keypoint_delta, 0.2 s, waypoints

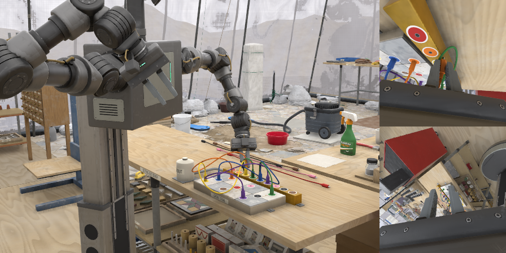R -59 158 1096, 54 80 26, -82 57 -8, 24. L 234 588 1893, 4 83 -56, 100 0 7, 13. Base. Camera 659, 0 21 98, 100 2 0

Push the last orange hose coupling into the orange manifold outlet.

R500500500 L489499502487500498513500500 B500500500
